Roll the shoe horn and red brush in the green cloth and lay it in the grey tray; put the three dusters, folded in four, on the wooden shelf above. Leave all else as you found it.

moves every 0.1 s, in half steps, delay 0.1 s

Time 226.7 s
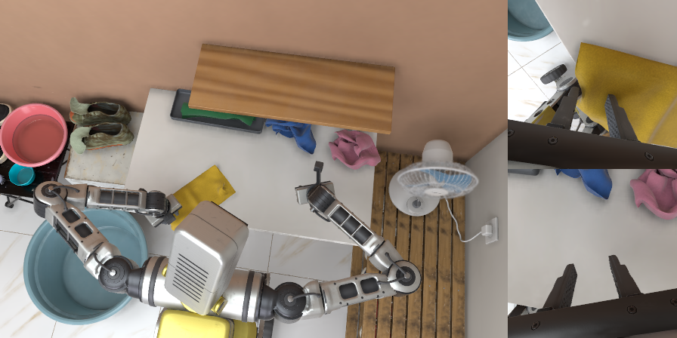C571 R540852357494590544598498519046e592801279 L422884339502600502577497563039e355800331

hold
hold
hold
hold
hold
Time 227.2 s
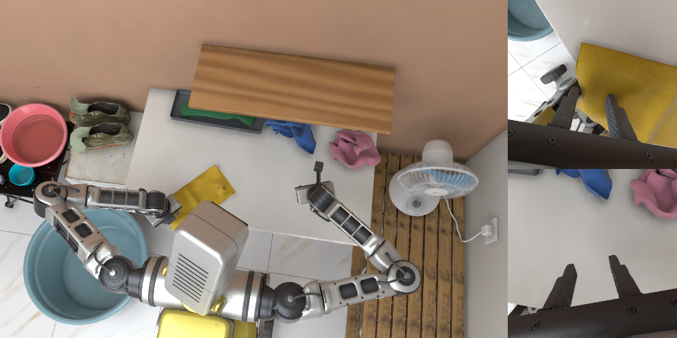C571 R540852357494590544598498519046e592801279 L422884339502600502577497563039e355800331

hold
hold
hold
hold
hold
hold
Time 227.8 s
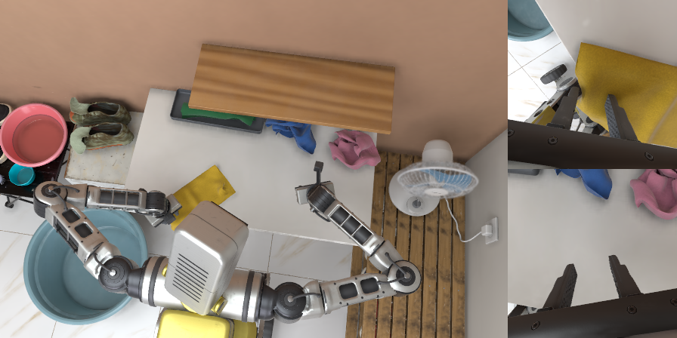C571 R540852357494590544598498519046e592801279 L422884339502600502577497563039e355800331

hold
hold
L499498499500502500500
L497492497500506500503
L496484499500510500500
L494478497501512499500
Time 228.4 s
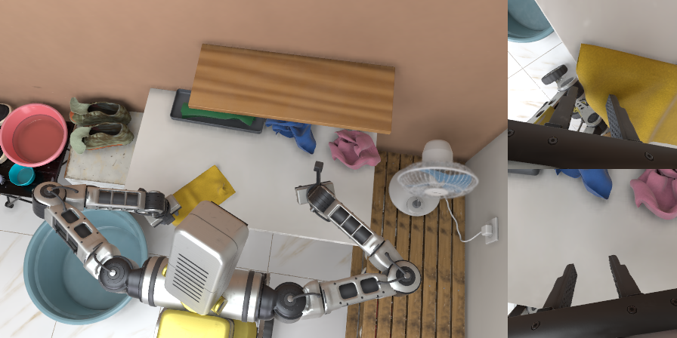C571 R540852357494590544598498519046e592801279 L421883338503600502579497561042e354800331

L490484496503510494500
L486490498505508488504
L482494499512508481500
L479496500516506474503
L476498500518504471500
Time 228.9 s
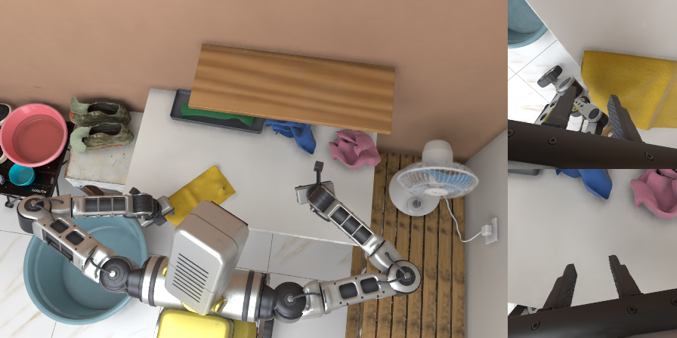C571 R540852357494590544598498519046e592801279 L418880338514599508583484553049e346799320

L476498500520504469503
L477498498520502469500
L476500497518500471503
L474502496519498474500
L474504493517496475503e493486418
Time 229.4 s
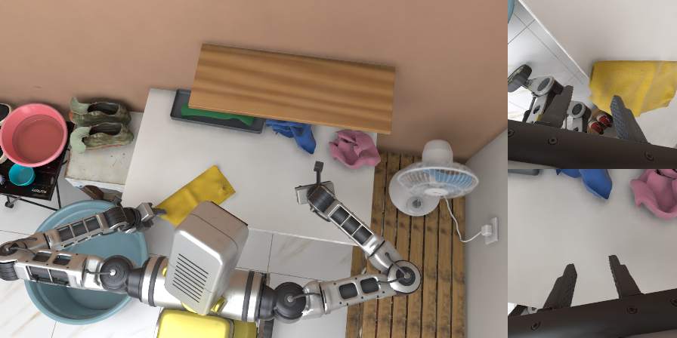C571 R540852357494590544598498519046e592801279 L411879337540588524575453546055e335801289

L477506490516494474500
L478508488514494475503
L484506491513496480500
L491504495511496485500
L497502494508498488500e501492493
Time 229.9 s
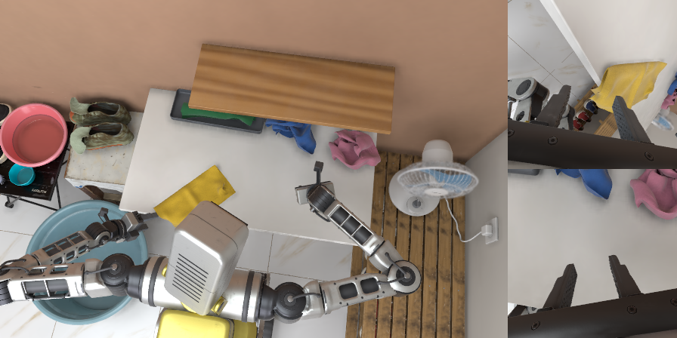C571 R540852357494590544598498519046e592801279 L406881335556574538561432542061e335797273

L497502494507500490500
L490504496508498491500e503512473
Re500498500 L490506496511496488500e509532449
L498506493512498484500e511542443
L505502494511500485500e510532463
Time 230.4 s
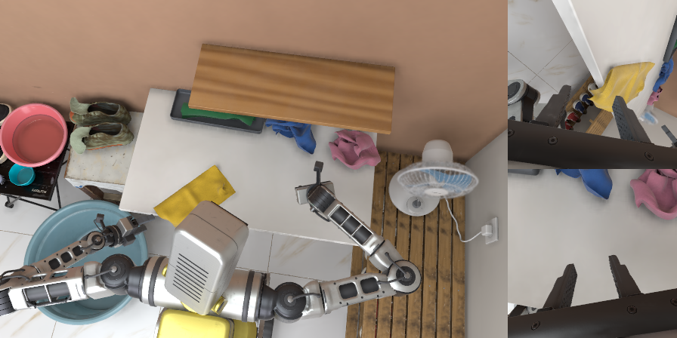C571 R540852357494590544598498519046e592801279 L404882333562564545552423538061e336799267

L504500498505500491500e502510491
Le496492510
Le495488517
Le497490519
Le495488514
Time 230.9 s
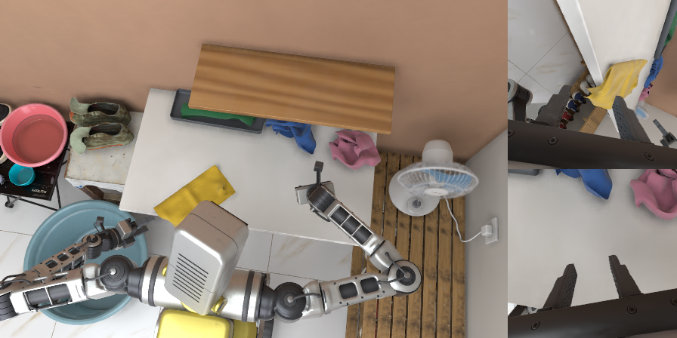C571 R540852357494590544598498519046e592801279 L405882333565559547548419535061e336802264

Le497490516
Le496490513
Le496492513
Le496494510
Le496492513
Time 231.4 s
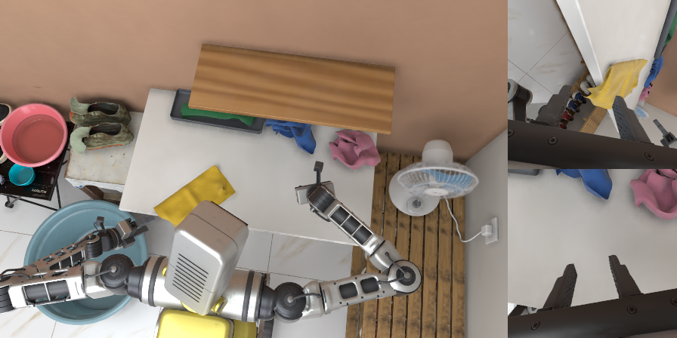C571 R540852357494590544598498519046e592801279 L405882333565559547548419535061e335799268

Re501496501 Le498490514
L500500500e498488514
Le499492513
Le501494514
Le499492513
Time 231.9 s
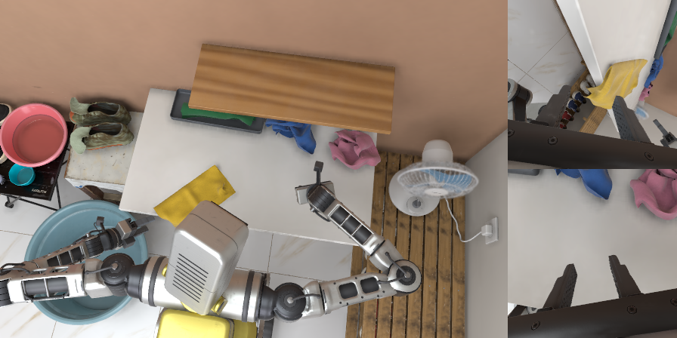C571 R540852357494590544598498519046e592800279 L405882333565559547548419535061e335796272

Le499492513
Le499490516
Le498488514
Le501494517
Le501492520
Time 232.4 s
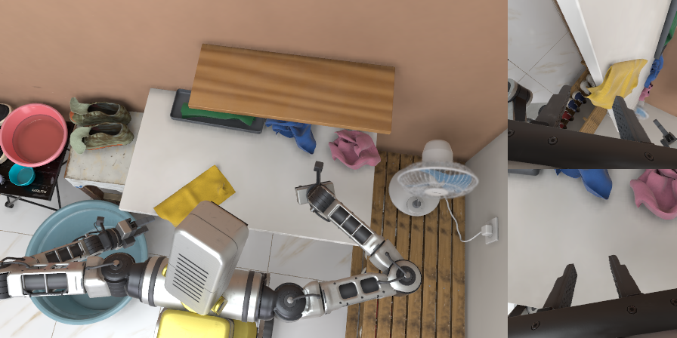C571 R540851357494590544598498519046e592800279 L405882333566559547548419535061e335794275

Le499490516
Le501492517
Le501490520
Le501490520
L501500499504498496503e501496520
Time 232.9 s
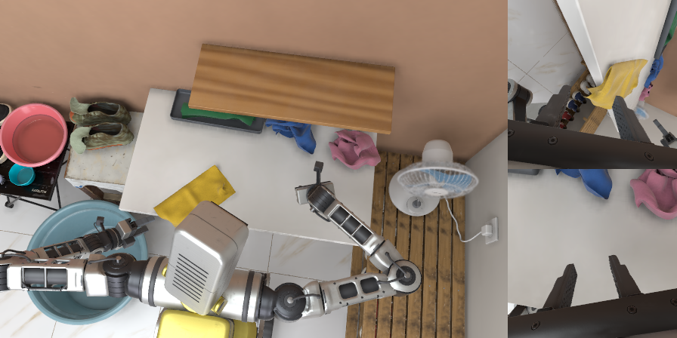C571 R540852357494590544598498519046e592800279 L405882333565559547548419535061e335792280

L501504496512498487500
L500508494516496479504
L500508494517496475500
L501508493517496475500
L501508493519498476500
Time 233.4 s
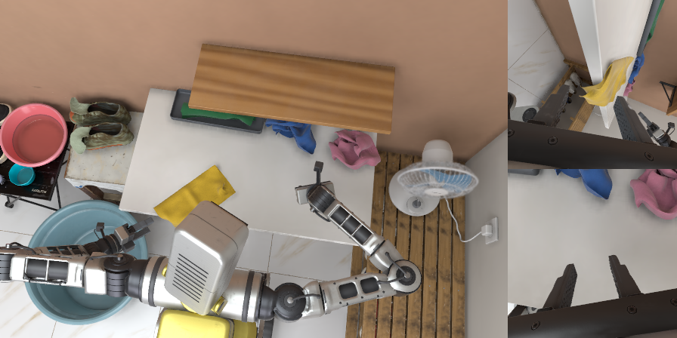C571 R540852357494590544598498519046e592800279 L405884331573540556531408524065e335798288

L503508494519498476500
L504506496520498475500
L503504497519498476500
L503504497517498478500
L504502498516498479500
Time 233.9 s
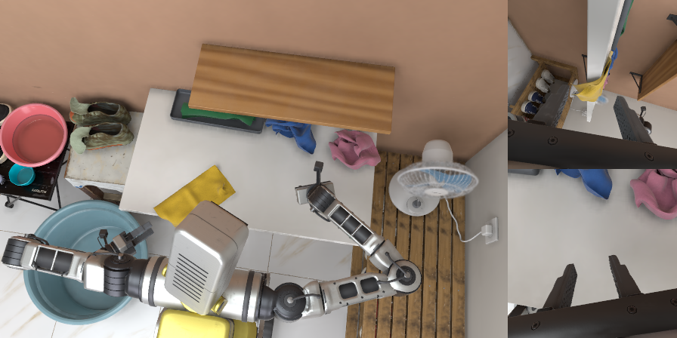C571 R540852357494590544598498519046e592800279 L405885330577515561512401510065e337808295

L506502500512498484500
L504502498509498490500
L503500500507498493500
L501500501504500496500
hold
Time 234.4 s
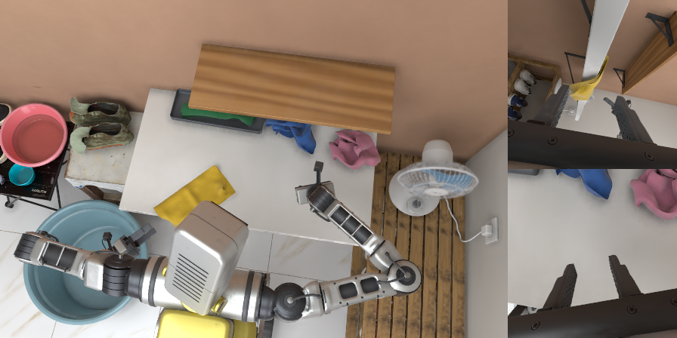C571 R540852357494590544598498519046e592800279 L406886330577500563500400500065e340817300

L500500500
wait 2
L505500507
L512500516
L524500527
L533500535
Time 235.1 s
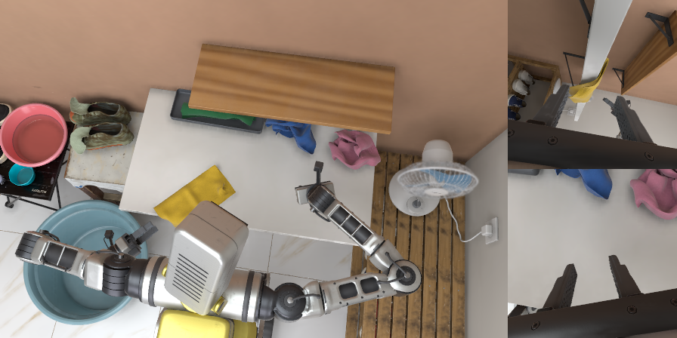C571 R540852357494590544598498519046e592800279 L409886333578500563500400500065e340819301

L537500539
L539500538
L538500529
L535498521
L529500510
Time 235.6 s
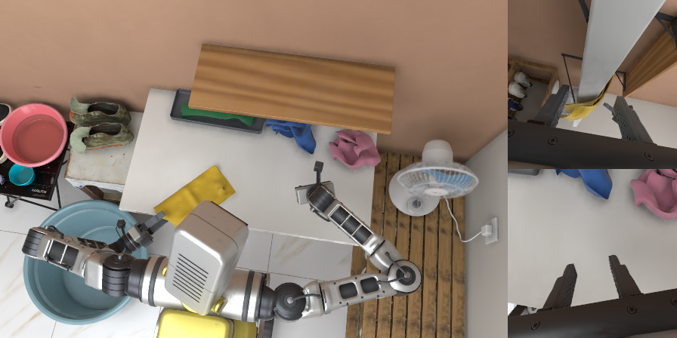C571 R540852357494590544598498519046e592800279 L418886342578500563500400500065e342821304

L524500500
L519498491500502500500
L515496481500502500495
L507496474500502500500
L502496474500502500496
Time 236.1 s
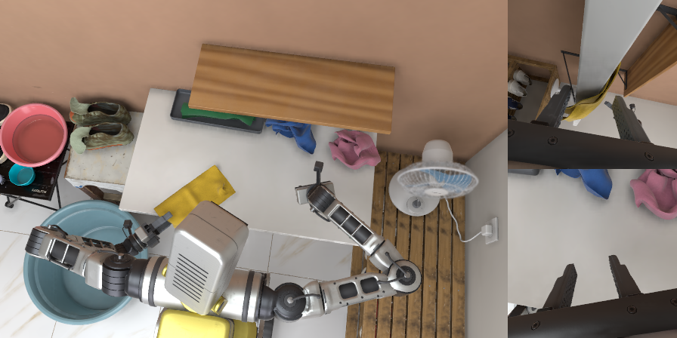C571 R540852357494590544598498519046e592800279 L424885340578500562500400500060e344823305

L499494483
L500494494500500500496
L499494499
L497492500500500500496
L497492503
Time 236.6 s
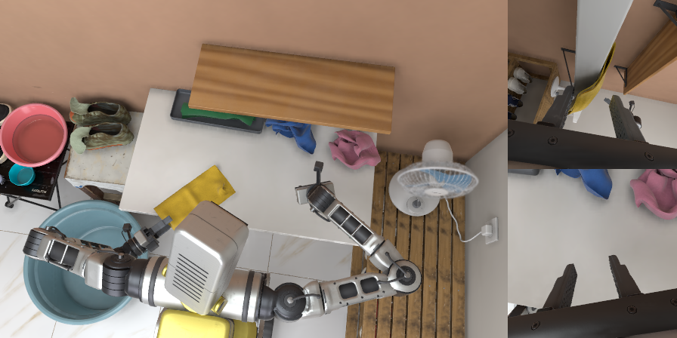C571 R540852357494590544598498519046e592800279 L423883337579500562500400500048e342822304

L497492503500500500496
L499494501
L497496500500500500496
hold
L500500500500500500496
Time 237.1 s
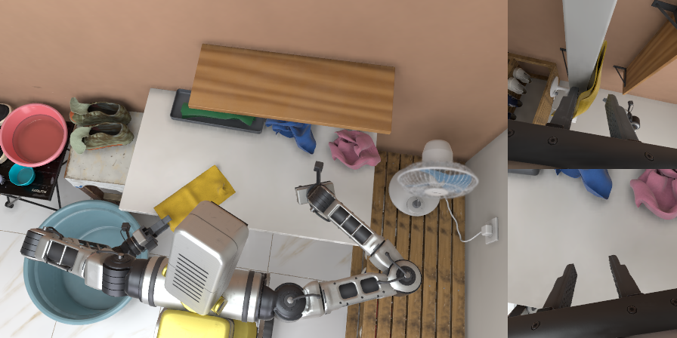C571 R540852357494590544598498519046e592800279 L423882337579500562500400500040e342821303

hold
L500500500500500500496
hold
L500500500500500500496
hold
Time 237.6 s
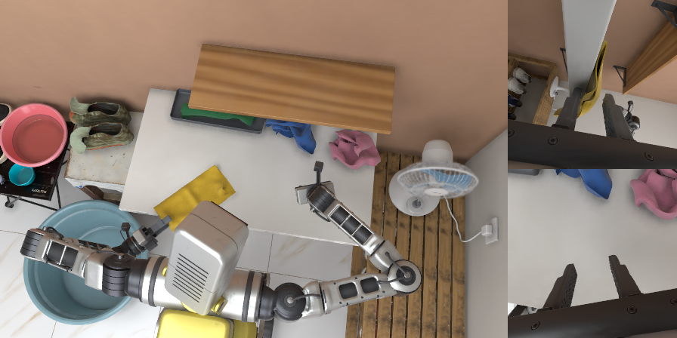C571 R540852357494590544598498519046e592800279 L423882337579500562500400500027e342821303

L500500500500500500497
hold
hold
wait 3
L500500500500500500496
hold
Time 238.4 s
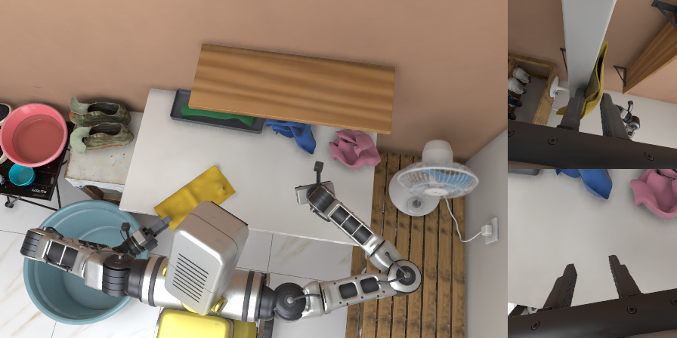C571 R540852357494590544598498519046e592800279 L423882337579500562500400500024e342821303

L500500500500500500497
hold
hold
hold
L500502500500500500496
hold
